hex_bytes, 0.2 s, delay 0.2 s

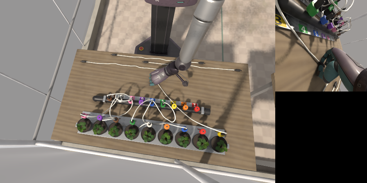R 44 911 371, -21 93 31, -84 -1 -54, 2, tips 18 34 106, 18 60 107, 6 44 74, -10 41 66, -21 39 59. Base. Camera 909, -7 95 32, 100 7 0

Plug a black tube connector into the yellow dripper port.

800800800800800800FFF8269207348417047408017FC7DE8017FF7DB8067FC7EB800800800
